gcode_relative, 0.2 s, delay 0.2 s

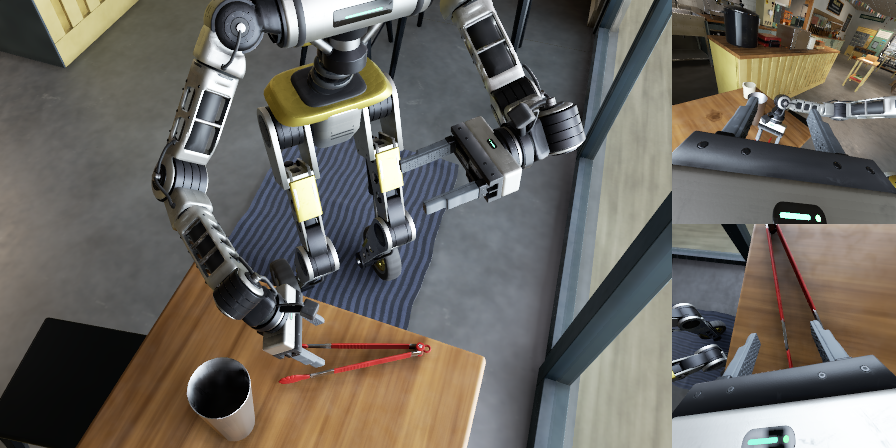R 497 -268 800, 21 51 -83, 92 -39 0, 71. L 497 -102 1150, -8 -98 -18, -100 8 0, 69. Camera 896 -404 1709, -55 24 -80, 41 91 0

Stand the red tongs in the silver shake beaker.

T1 G91 G1 X13.2 Y4.7 Z14.2 A-0.1 B0.0 C2.2 S95.4
